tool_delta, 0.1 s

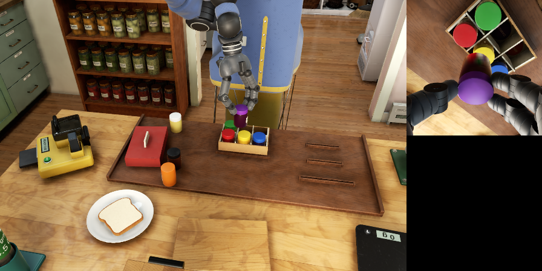R 104 652 972, 14 95 -28, 83 4 56, 36, tips 0 -30 176, 15 29 178, -15 28 178. Base. Camera 1714, -2 62 78, 100 3 0

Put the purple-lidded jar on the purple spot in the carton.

R525537506498501498485t500511497i500491498m500491498 B500500500
